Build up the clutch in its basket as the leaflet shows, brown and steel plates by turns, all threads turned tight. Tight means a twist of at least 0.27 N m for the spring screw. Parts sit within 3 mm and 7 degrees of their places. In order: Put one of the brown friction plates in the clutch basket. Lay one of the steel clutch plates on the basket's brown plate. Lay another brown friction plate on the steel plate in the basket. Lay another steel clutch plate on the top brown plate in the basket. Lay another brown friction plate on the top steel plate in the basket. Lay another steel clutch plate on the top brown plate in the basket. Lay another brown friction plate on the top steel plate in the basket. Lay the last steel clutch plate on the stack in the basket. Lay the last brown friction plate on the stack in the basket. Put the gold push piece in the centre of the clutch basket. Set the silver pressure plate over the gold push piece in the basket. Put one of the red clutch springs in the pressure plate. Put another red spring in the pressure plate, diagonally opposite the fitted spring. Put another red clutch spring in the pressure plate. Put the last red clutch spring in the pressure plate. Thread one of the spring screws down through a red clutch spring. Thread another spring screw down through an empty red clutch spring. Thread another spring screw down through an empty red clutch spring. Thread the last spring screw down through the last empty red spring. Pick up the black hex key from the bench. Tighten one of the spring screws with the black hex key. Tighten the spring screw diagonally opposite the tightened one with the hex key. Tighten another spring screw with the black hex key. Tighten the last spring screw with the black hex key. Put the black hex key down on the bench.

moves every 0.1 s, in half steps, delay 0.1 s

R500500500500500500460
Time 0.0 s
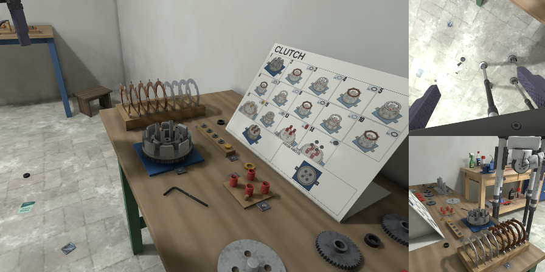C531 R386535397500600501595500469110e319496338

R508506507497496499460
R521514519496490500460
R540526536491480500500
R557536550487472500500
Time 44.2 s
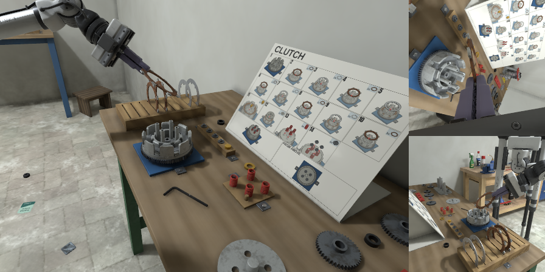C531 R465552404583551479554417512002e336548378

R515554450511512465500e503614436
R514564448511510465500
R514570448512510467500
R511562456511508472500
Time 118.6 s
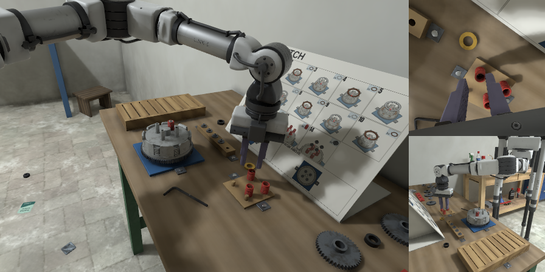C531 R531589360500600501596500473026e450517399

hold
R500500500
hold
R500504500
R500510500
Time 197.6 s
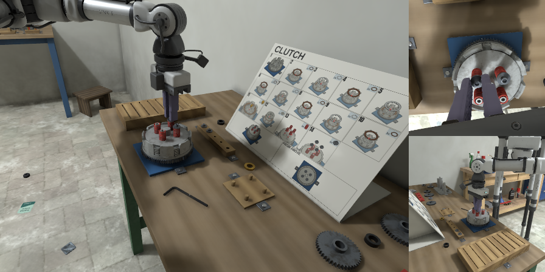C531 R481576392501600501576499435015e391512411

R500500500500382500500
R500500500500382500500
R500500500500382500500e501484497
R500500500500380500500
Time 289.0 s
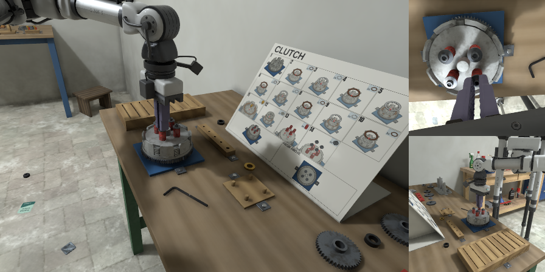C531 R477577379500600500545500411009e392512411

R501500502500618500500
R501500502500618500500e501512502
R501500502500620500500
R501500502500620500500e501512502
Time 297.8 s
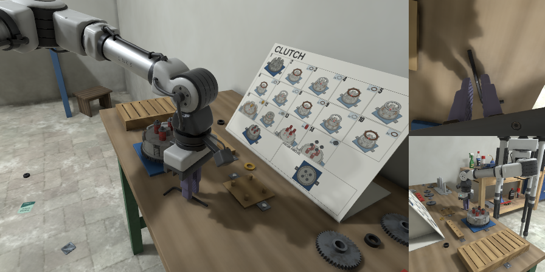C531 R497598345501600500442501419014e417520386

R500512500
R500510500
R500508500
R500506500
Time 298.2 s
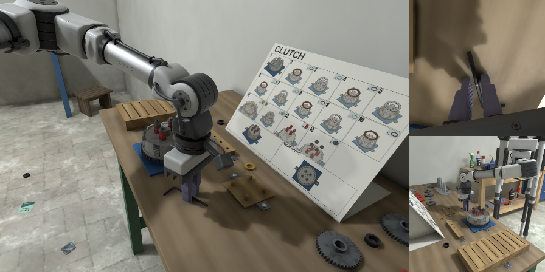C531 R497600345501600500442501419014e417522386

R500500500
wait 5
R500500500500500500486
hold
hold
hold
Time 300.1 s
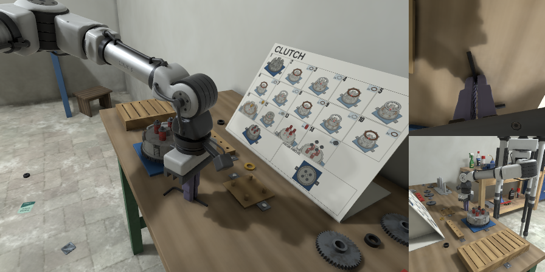C531 R497600345501600500442501419005e417521386

R503462514515498495500
R503452523524494490500
R502448530532490488500
R502450535536490486500
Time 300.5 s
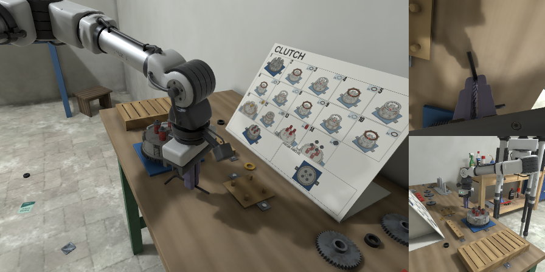C531 R497591349506599515445515418005e416514385

R503454537538490487500e507442487
R503458537537490486500e508444485
R502462535539490485500
R500464536539490485500
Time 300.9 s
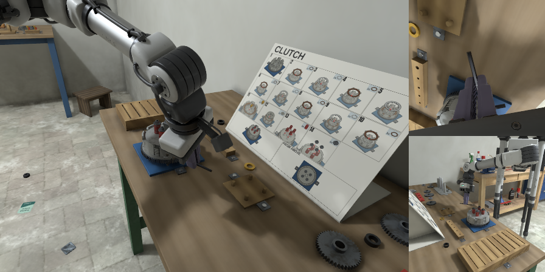C531 R498583356514591540454542422005e418503382

R500464536538490487500e518472487
R500466536538490487500e516500496
R502468535537490486500e518504495
R502470535537490486500e522496491
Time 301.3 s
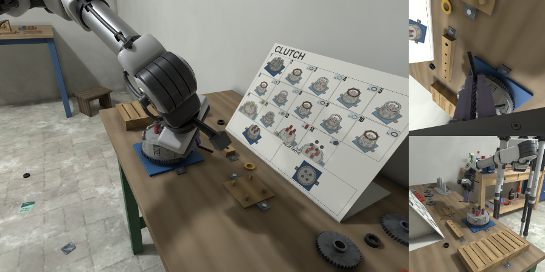C531 R498576363519575563465565433005e421501381

R502468535539488485500e529484486
R498470532540488486500e534482483
R498472532538490487500
R498476532538490487500
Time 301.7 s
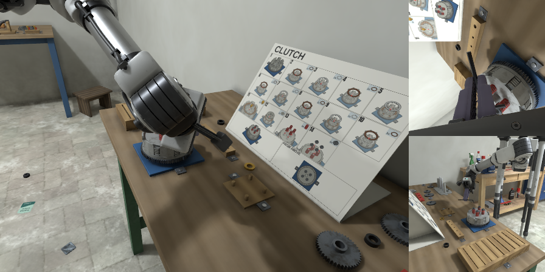C531 R498570370520554582476584451005e427498378

R498476532537490486500
R497478530539490485500
R497480530537490486500
R499486530537490486500e545504477
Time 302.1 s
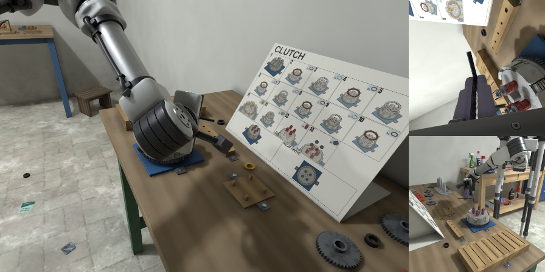C531 R498566376518529594489596473005e433499375

R498492528537488486500e563478457
R499496525536490486500e578464436
R498502519529492490500e571468437
R497510513519494493500e553486453
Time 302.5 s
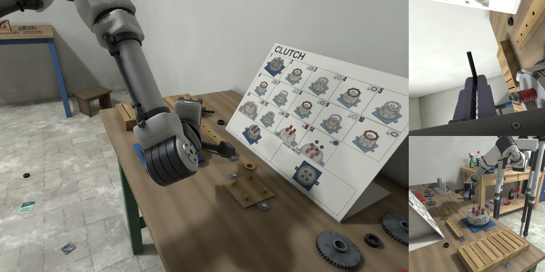C531 R498565382513504599499600496005e446494365

R499510507e531496473
R499506503504498498500
hold
hold
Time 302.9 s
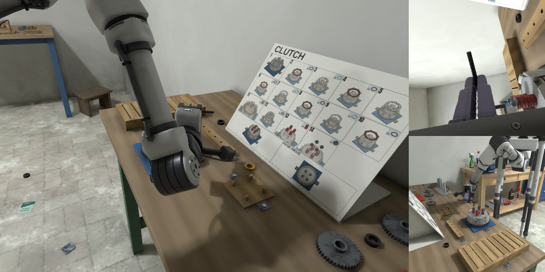C531 R497566383511499599501600501005e451494362

hold
R502502499498502501500
R503504501
R503506501498502501500
R503508501
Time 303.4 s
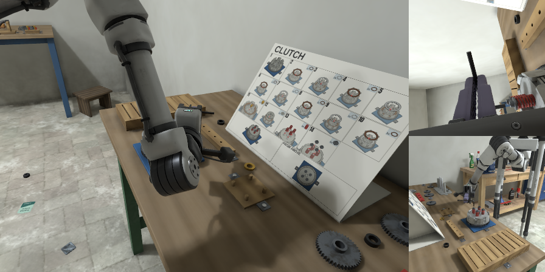C531 R498567383512500599501600500005e450494362

R500508500
R500508500
R500506500
R502506499
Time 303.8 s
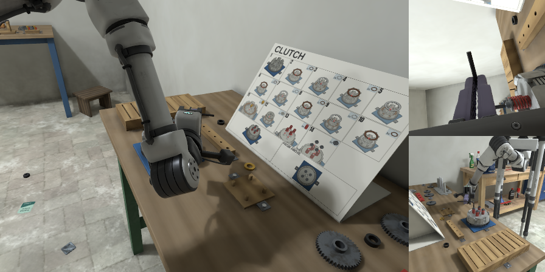C531 R498568383513500599500600500005e451495362

R500506500
R500506500
R500506500
hold
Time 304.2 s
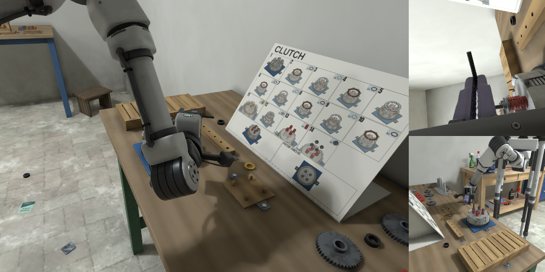C531 R498569383513500599500600500005e451496363

hold
R500502500497500499515
hold
hold
hold
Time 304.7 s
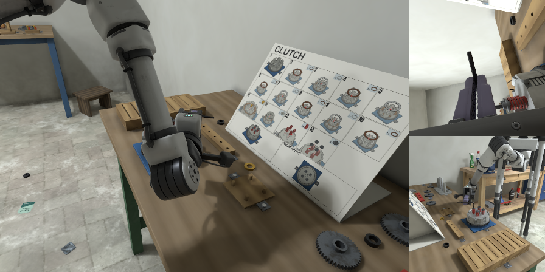C531 R498569383513500599500600500005e451496363

hold
hold
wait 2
R500500496
R499500489498500501500
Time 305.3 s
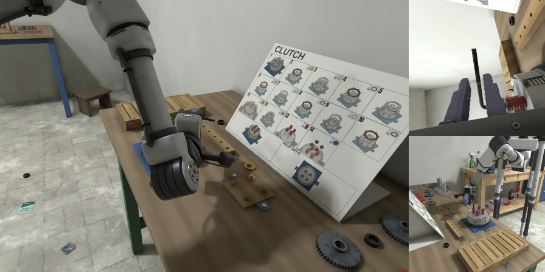C531 R498570383513501599500600499020e451496363

R497500486492500502500
R495500491479500504500
R492502497469498505500e450482530
R491502505462498506500e430494547
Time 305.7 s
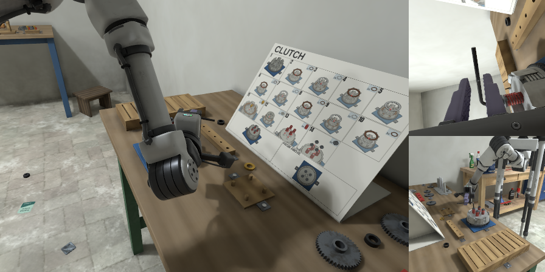C531 R497570381513510599499599490020e447493365

R491504509461498506500e421498551
R494502510461498506500e425492542
R492502506459498507500e424504541
R492500506459498507500e425506538
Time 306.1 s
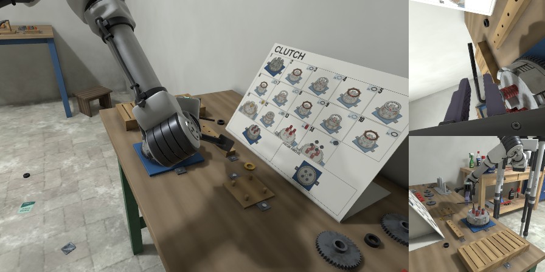C531 R496570382510537593495593464020e432493374

R492502506458498506500e428514534
R494500505460498505500e430524535
R492502502461498506500
R491500505461498506500
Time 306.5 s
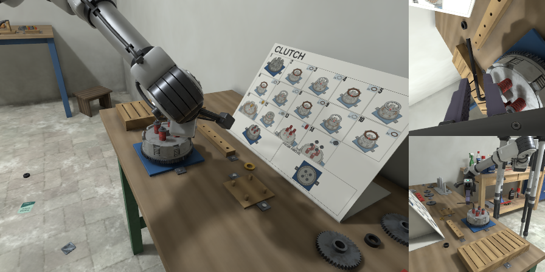C531 R494570383506562579491579439020e418497381

R492498502461498506500
R492498502458498506500
R492498502459498507500
R492498502459498507500e467514510
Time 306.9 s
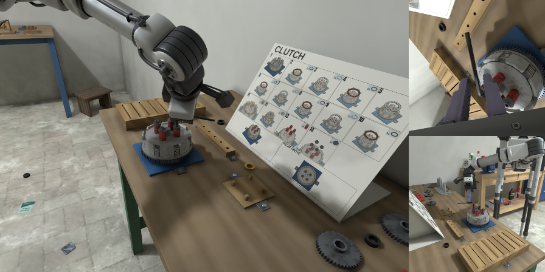C531 R492570383502581558489558419020e409500383

R493496499461500506500e472514507
R493496499460498505500
R491496500458498506500
R491494500459498507500
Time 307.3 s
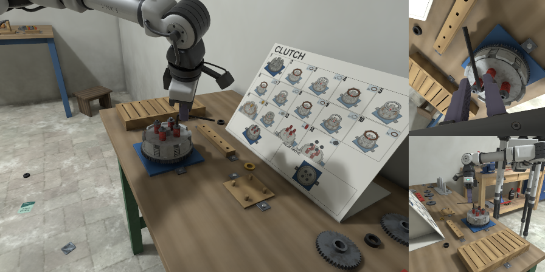C531 R491569383497594534488533407020e404504385

R491494500461498506500e491514505
R493496499462498506500e496506502
R493506499469498505500
R493520499479500504500
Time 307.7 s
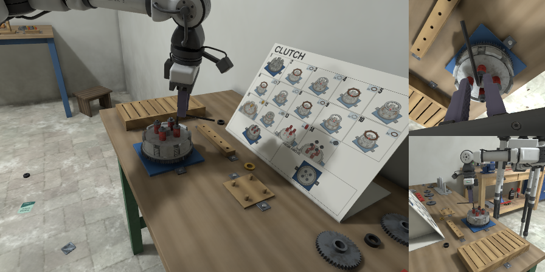C531 R489568383492599508488507401020e402507386

R496530500490500503500
R496530500
R498520501
R500510500
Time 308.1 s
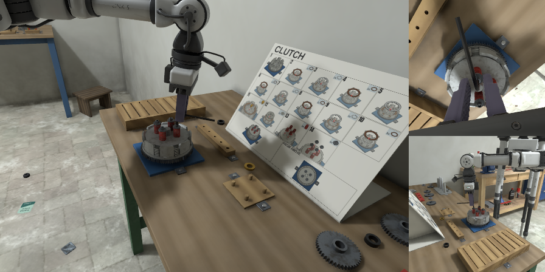C531 R488573383491600501488500401020e402511387

hold
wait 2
R500500500500500500480
R501500502502498499500
hold
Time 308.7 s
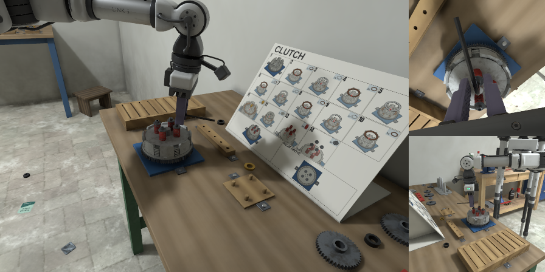C531 R488574383491600501488500401020e402511387

hold
hold
hold
R500500500500500496500
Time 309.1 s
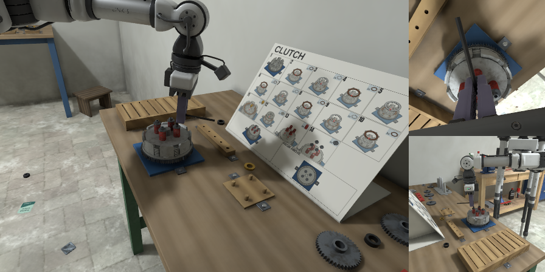C531 R488574384491600502489501401005e402511387

R497500499499500489500
R497500499497500486500
R497500499498500487500e470504502
R498500501499500494500
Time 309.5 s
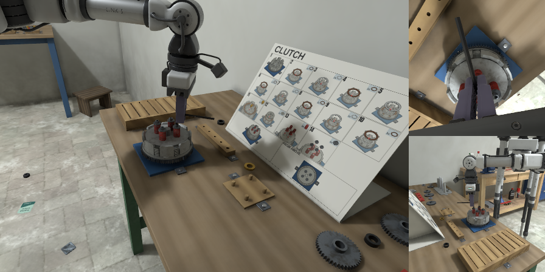C531 R488574384499600501489500401004e397512387

hold
R500500500500500500500
hold
hold
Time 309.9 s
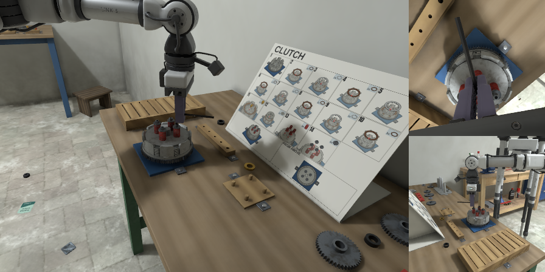C531 R488574384500600501489501401004e396512387

R499500498500522500500
R498500496500544500500
R498502496500558500500e498506501
R497502495498558501500
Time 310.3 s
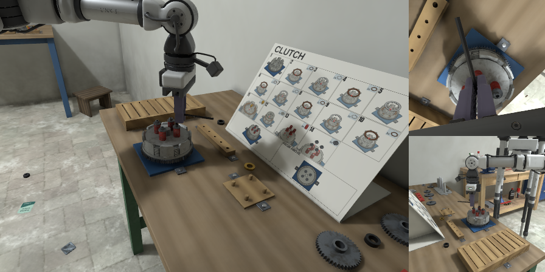C531 R488574383501600501470501405004e396513387

R497500495498558501500
R496500497500558500500e498506501
R496500497500558500500
R496500497500556500500
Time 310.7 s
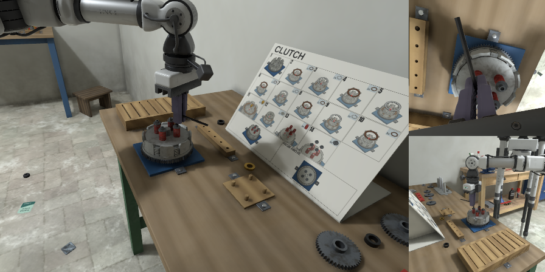C531 R488574382501600500435501424004e396514388

R496500497500556500500e498506501
R495500498500558500500
R495502498500558500500
R495502498500558500500e500502500
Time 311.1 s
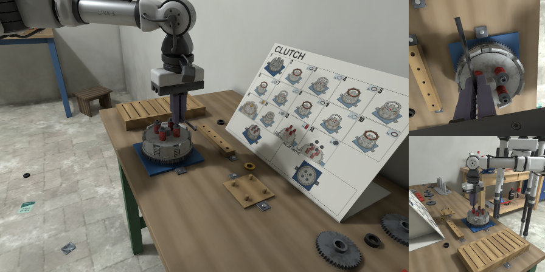C531 R487574382501600500411501455004e395516388

R495502498501558502500
R496502500501558502500
R496502500500556500500
R496500500500556500500e496502500
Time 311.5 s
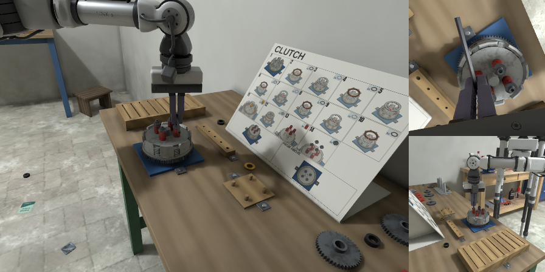C531 R486574381500600500400500494004e394517388

R496500500500558500500
R494500501500558500500
R495500503500558500500
R495500503500558500500e496502500
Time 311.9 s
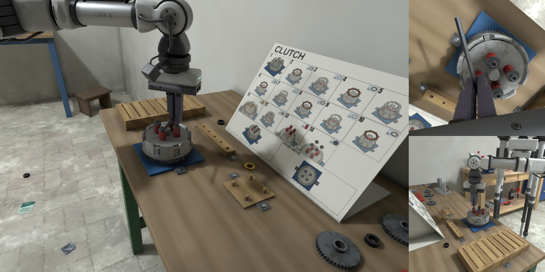C531 R485574382501600500406501533004e393518388

R496500502500558500500
R496500502500556500500
R496500502500558500500
R500500500500492500500e500500500
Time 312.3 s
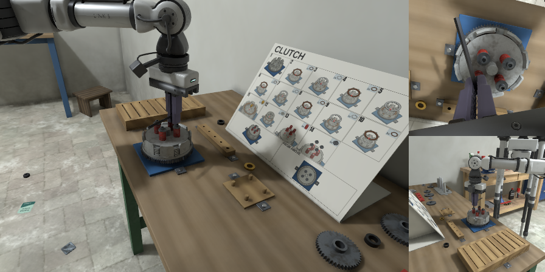C531 R484574382501600500425500566004e393519388

Re502492499
hold
hold
hold
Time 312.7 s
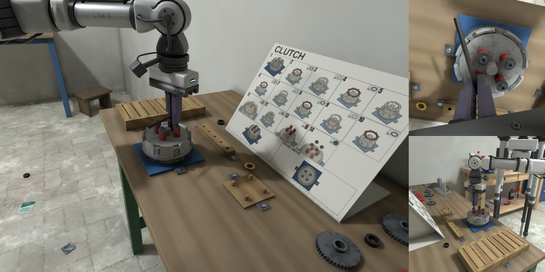C531 R484574382501600500420500560004e393519388

R500500500500510500500
R498500501500520500500
R498500501500526500500
R498500501500526500500
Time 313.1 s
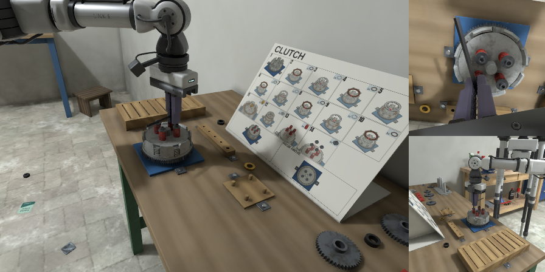C531 R484574382501600500427500568004e393519388

R498500501500518500500
R500500500
hold
hold
R502500499500486500500
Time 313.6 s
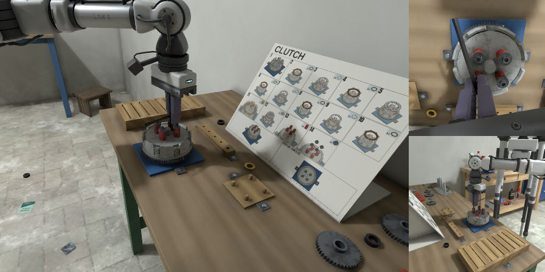C531 R484574382500600500432500573005e393520388

R502500499500474500500
R502496499500478500500
R500492500
R500490500
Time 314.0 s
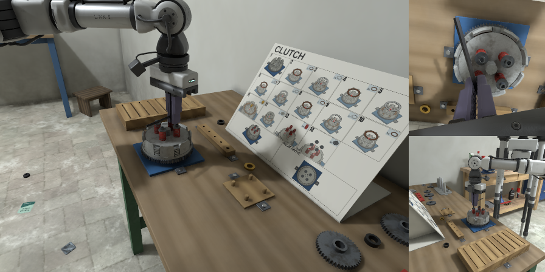C531 R484573382500600500423500564004e393519388

R500490500500492500500e497488499
R500492500500458500500e499482498
R500494500500422500500e499482498
R500496500500402500500
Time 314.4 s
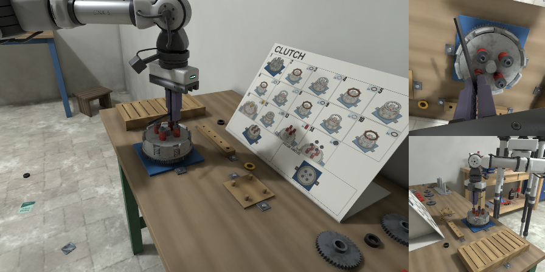C531 R484572382500600500413500549004e393517388

R500496500500398500500
R500496500500396500500e499486498
R500494500500396500500
R500494500500396500500e501482497
